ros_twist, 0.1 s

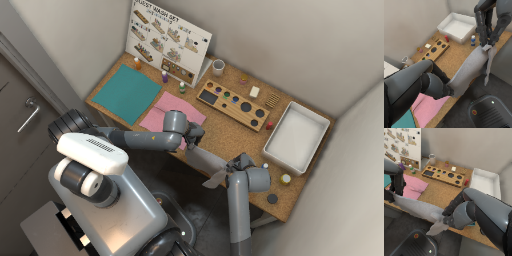R 422 -90 239, -41 32 -85, 90 29 -33, 0, tips 15 37 124, 24 52 125, 6 56 126, -13 47 121. L 368 70 234, -33 -14 -93, -94 0 33, 0, tips 17 -38 125, 24 -53 126, 6 -53 125, -13 -48 121. Base. Camera 123 -220 1408, 23 27 -93, 76 -64 0

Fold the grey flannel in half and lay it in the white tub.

right_twist: {linear: {x: -0.011, y: -0.001, z: -0.081}, angular: {x: -0.02, y: 0.13, z: -0.01}}
right_gripper: {position: 0.000}
right_thumb: {thumb_x: 0.000, thumb_y: 0.000, thumb_z: 0.000}
right_index: {index_x: 0.000, index_y: 0.000, index_z: 0.000}
right_middle: {middle_x: 0.000, middle_y: 0.000, middle_z: 0.000}
right_ring: {ring_x: 0.000, ring_y: 0.000, ring_z: 0.000}
left_twist: {linear: {x: -0.003, y: -0.003, z: -0.079}, angular: {x: 0.00, y: 0.06, z: 0.00}}
left_gripper: {position: 0.000}
left_thumb: {thumb_x: 0.000, thumb_y: 0.000, thumb_z: 0.000}
left_index: {index_x: 0.000, index_y: 0.000, index_z: 0.000}
left_middle: {middle_x: 0.000, middle_y: 0.000, middle_z: 0.000}
left_ring: {ring_x: 0.000, ring_y: 0.000, ring_z: 0.000}
cmd_vel: {linear: {x: 0.000, y: 0.000}, angular: {z: 0.00}}
